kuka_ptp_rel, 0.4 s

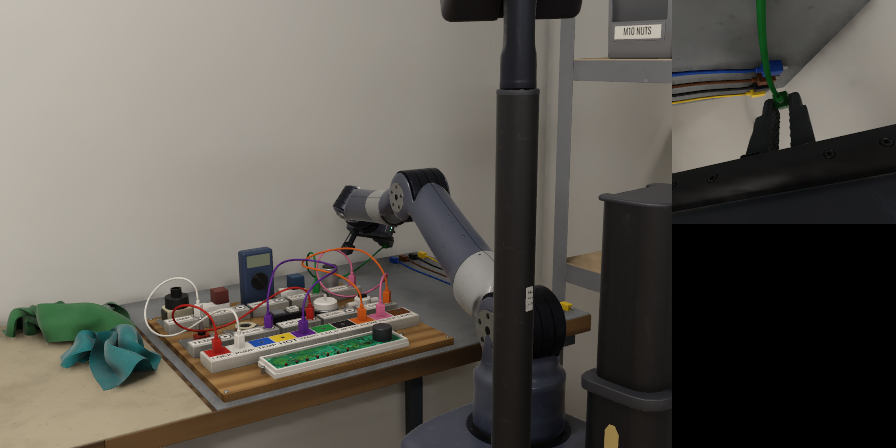R joints 14 70 28 -50 54 -107, 781 -321 64, 35 -73 -59, 91 41 3, 13. Torso joints 424. Base. Camera -724 911 547, 79 -57 -22, -59 -81 -3

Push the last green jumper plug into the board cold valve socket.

PTP_REL {A1 -1.44, A2 -9.29, A3 2.07, A4 9.08, A5 9.79, A6 4.77}
GRIP(0.0)
